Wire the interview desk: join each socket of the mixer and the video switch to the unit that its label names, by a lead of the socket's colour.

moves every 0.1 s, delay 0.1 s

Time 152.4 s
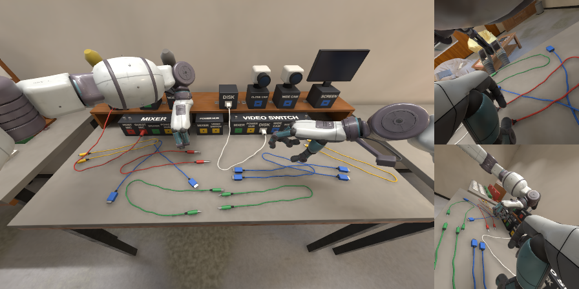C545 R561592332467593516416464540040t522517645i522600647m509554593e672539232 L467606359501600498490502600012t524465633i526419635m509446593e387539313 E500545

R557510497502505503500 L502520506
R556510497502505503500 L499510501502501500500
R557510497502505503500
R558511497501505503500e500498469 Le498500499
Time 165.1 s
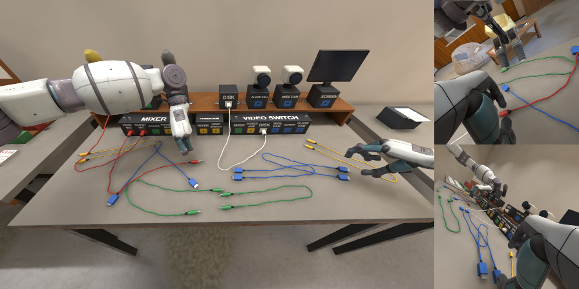C545 R627604329460587530431450552040t522517645i522600647m509554593e673536197 L470606348501600500467500595011t524464633i526419635m509446593e379540308 E500545

L503515499
L500507500
hold
hold
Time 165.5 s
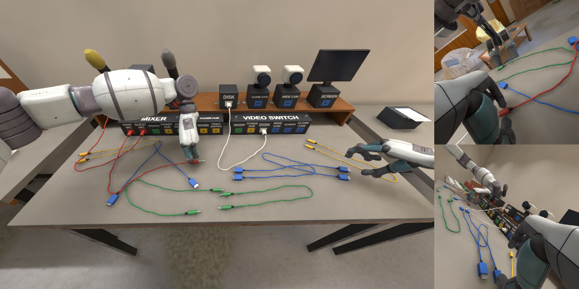C545 R627603329460587530431450552040t522517645i522600647m509554593e674536197 L473613347500600500474500597011t524464633i526419635m509446593e383543311 E500545

hold
L499505493
L499511486
L499516484
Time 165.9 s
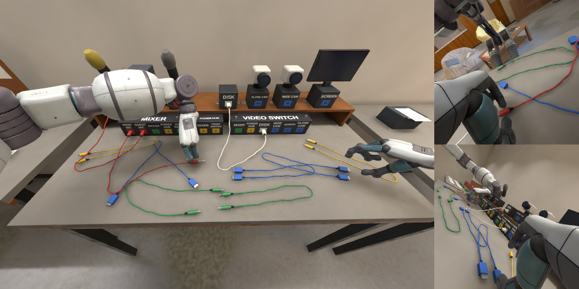C545 R627603329460587530431450552040t522517645i522600647m509554593e673536197 L473613347500600500474500597011t524465633i526419635m509446593e383544310 E500545

L500515488
L500516493e498505498
L500514497
L500509500500499500500
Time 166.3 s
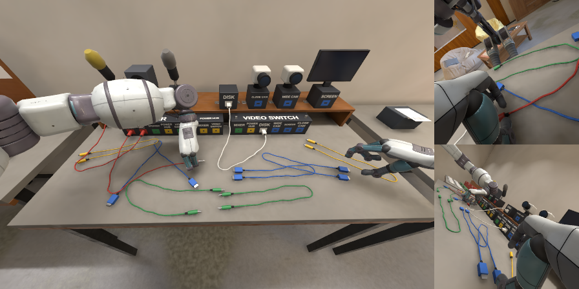C545 R627603329460587530431450552040t522517645i522600647m509554593e673536197 L473619341500600500474500597011t524465633i526419635m509446593e381547309 E500545

hold
hold
Lt500498500i500500501
Lt500495500i500503501
hold
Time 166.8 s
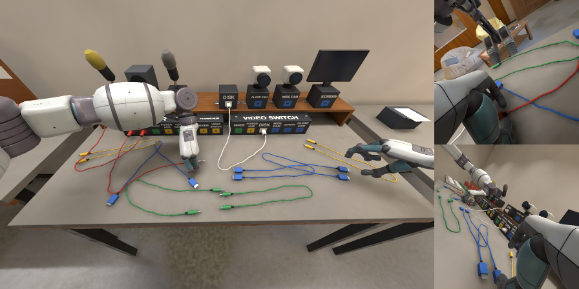C545 R627604329460587530431450552040t522517645i522600647m509554593e673536197 L473621341500600500473500596011t524464633i526420634m509446593e381547309 E500545

Li500503501
Lt500498500i500503501
Li500503501
Lt500498500i500503501
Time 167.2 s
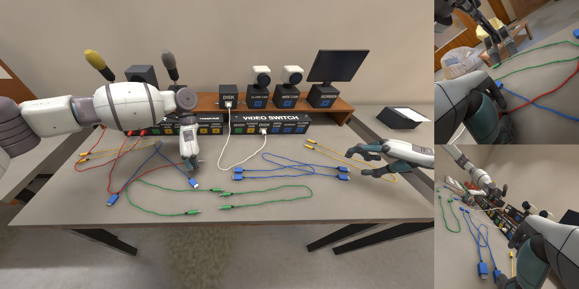C545 R627604329460587530431450552040t522517645i522600647m509554593e673536197 L473621341500600500473500596004t524460633i527423634m509446593e381547309 E500545

Lt500497500i500503501
Lt500497500i500503501
Lt500496500i500503501
Li500503501
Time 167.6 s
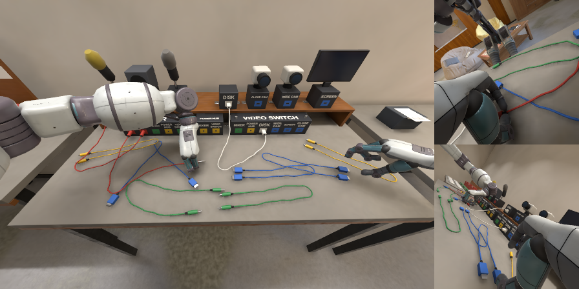C545 R627604329460587530431450552040t522517645i522600647m509554593e673536197 L473621341500600500473500596001t524457633i527427634m509446593e381547309 E500545

Lt500501500i500504501
hold
Li500504501
Li500504501
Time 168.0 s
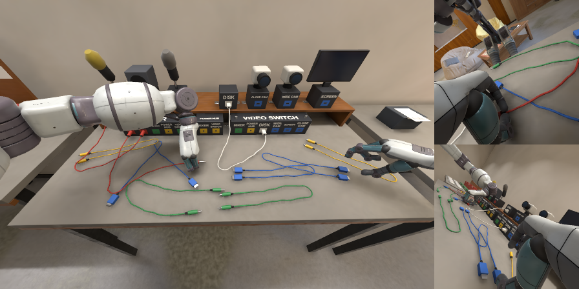C545 R627604329460587530431450552040t522517645i522600647m509554593e673536197 L473621341500600500473500596000t524456633i527431635m509446593e381547309 E500545

Lt500499500i500499501
Lt500496498i500501499m500500499
Lt501492497i501503498m500501496
Lt501491496i501506497
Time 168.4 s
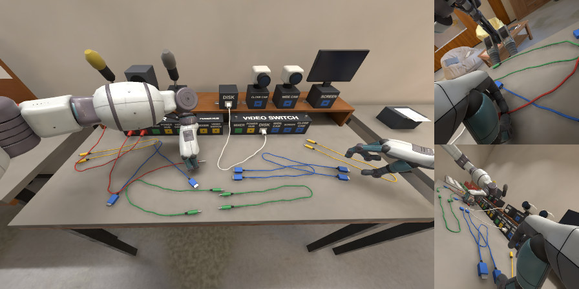C545 R627604329460587530431450552040t522517645i522600647m509554593e673536197 L473621341500600500473500596000t524456633i528432634m509446593e381547309 E500545

Lm500500496
Lm500500496
Li501506498m500500496
Lm500500496
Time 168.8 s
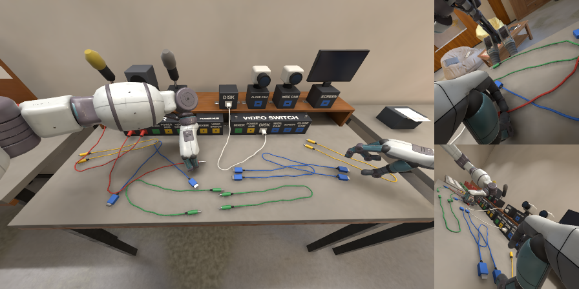C545 R627604329460587530431450552040t522517645i522600647m509554593e673536197 L473621341500600500473500596000t524454632i528433634m509446587e381547309 E500545

Lm500500496
L499498501m500500496
L499490501
L499477501500499500500t501494498m500499497
